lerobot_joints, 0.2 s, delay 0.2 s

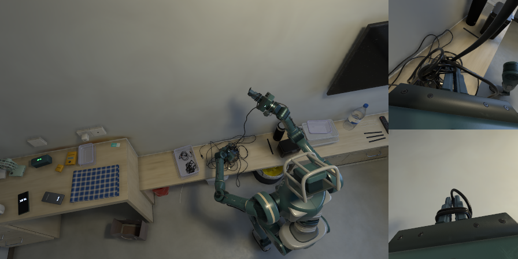R joints 96 -7 -25 76 21 -59 -60, 576 53 838, 83 51 23, -12 -24 96, 9. L joints 46 32 -51 71 93 -60 -62, 563 106 138, 16 -73 -67, -97 -22 0, 5. Torso joints 181. Base. Camera -151 631 1998, 48 -15 -86, -40 -91 -7
{"right_j1.pos": 95.6, "right_j2.pos": -6.6, "right_j3.pos": -25.2, "right_j4.pos": 76.4, "right_j5.pos": 21.1, "right_j6.pos": -59.1, "right_j7.pos": -60.4, "right_grip.pos": 8, "left_j1.pos": 46.1, "left_j2.pos": 31.7, "left_j3.pos": -50.7, "left_j4.pos": 71.2, "left_j5.pos": 93.3, "left_j6.pos": -60.5, "left_j7.pos": -61.8, "left_grip.pos": 4, "t1.pos": 181.5, "forward.pos": 0.0, "left.pos": 0.0, "turn_left.pos": 0.0}

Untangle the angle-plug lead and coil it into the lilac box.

{"right_j1.pos": 92.8, "right_j2.pos": -4.3, "right_j3.pos": -24.7, "right_j4.pos": 81.1, "right_j5.pos": 21.5, "right_j6.pos": -59.6, "right_j7.pos": -60.5, "right_grip.pos": 0, "left_j1.pos": 49.6, "left_j2.pos": 34.9, "left_j3.pos": -50.4, "left_j4.pos": 71.8, "left_j5.pos": 96.4, "left_j6.pos": -63.9, "left_j7.pos": -61.5, "left_grip.pos": 0, "t1.pos": 182.1, "forward.pos": 0.0, "left.pos": 0.1, "turn_left.pos": 0.0}
